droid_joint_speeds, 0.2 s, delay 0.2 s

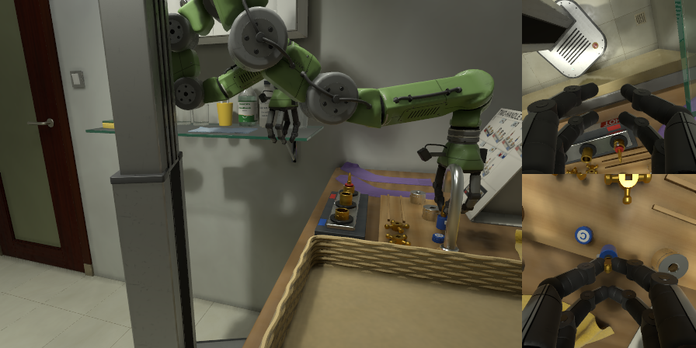R joints -3 20 22 56 138 121 57, 582 -172 76, 0 0 -100, 10 100 0, 3, tips 18 -10 147, 18 9 147, -18 4 146, -18 -6 146. L joints -10 -60 56 122 75 -165 -50, 244 170 190, 0 0 -100, 70 71 0, 24, tips 18 20 147, 18 -20 147, -18 -20 147, -18 20 147. Torso joints 838. Base. Camera 92 -827 345, 8 96 -26, 100 -8 -1

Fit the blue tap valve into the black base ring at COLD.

[-0.19, -0.39, 0.28, 0.46, -0.40, 0.60, 1.00, 1.00, 0.000, 0.000, 0.000, 0.000, 0.000, 0.000, 0.000, 0.000, 0.000, 0.000, 0.000, 0.000, -0.01, 0.00, 0.00, 0.00, 0.00, 0.00, 0.01, 0.81, 0.000, 0.000, 0.000, 0.000, 0.000, 0.000, 0.000, 0.000, 0.000, 0.000, 0.000, 0.000, 0.000, 0.000, 0.000, 0.00]
